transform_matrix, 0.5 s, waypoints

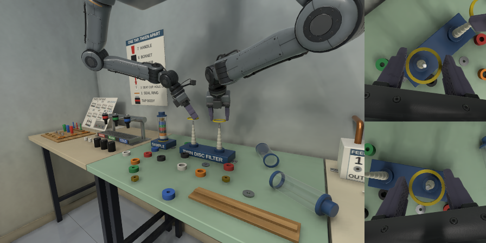R 344 -43 994, 47 17 -87, 33 -94 0, 57. L 342 92 994, 34 -41 -85, -76 -64 0, 57. Base. Camera -367 -381 1130, 78 60 -19, 60 -80 -4
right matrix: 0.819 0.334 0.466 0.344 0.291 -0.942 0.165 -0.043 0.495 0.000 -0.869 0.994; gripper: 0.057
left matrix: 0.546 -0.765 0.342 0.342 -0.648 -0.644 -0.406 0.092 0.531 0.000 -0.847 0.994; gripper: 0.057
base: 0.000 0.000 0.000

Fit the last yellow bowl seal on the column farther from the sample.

right matrix: 0.820 0.341 0.459 0.343 0.293 -0.940 0.175 -0.044 0.491 -0.009 -0.871 0.912; gripper: 0.047
left matrix: 0.541 -0.765 0.350 0.340 -0.639 -0.644 -0.420 0.091 0.547 0.004 -0.837 0.912; gripper: 0.047
